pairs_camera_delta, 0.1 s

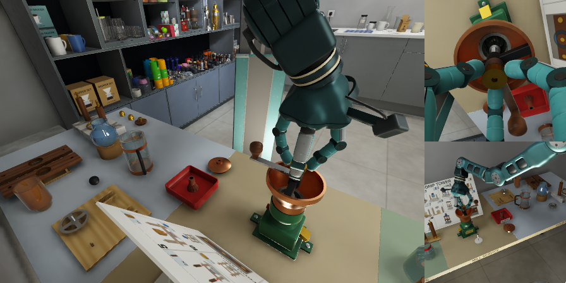R 152 40 347, 3 83 56, -100 4 0, 26, tips 0 -22 151, 18 10 151, -18 11 151. Base. Camera 447, -3 -82 -56

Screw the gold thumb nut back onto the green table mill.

position x=+0 y=-1 z=+0 rotation rx=-0.4 ry=-11.2 rz=-7.5 grip=-24 thumb thumb_x=+0 thumb_y=+13 thumb_z=-5 index index_x=-16 index_y=-9 index_z=-9 middle middle_x=+17 middle_y=-10 middle_z=-9 | base forward=+0 left=+0 turn_left=+0.0
